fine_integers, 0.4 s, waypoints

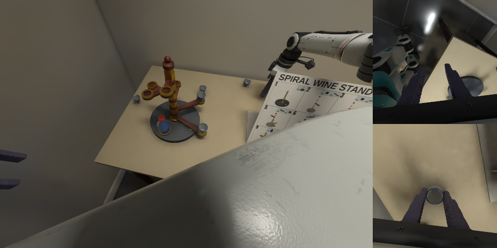R 460 -629 32, 0 0 -100, -41 91 0, 38. L 340 283 259, -1 -29 -96, 100 -3 0, 47. Base. Head -23 57. Camera 134 -27 545, 50 -21 -84, -39 -92 0
46033,-62872,3246,-6601,30696,32,3845,33983,28335,25910,20913,20343,-3154,4677,0,0,0,-3996,10000

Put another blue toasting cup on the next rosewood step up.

46147,-62584,4358,-6595,30693,44,2721,33986,28339,25907,20913,20343,-3155,4677,-7,0,0,-3991,9999
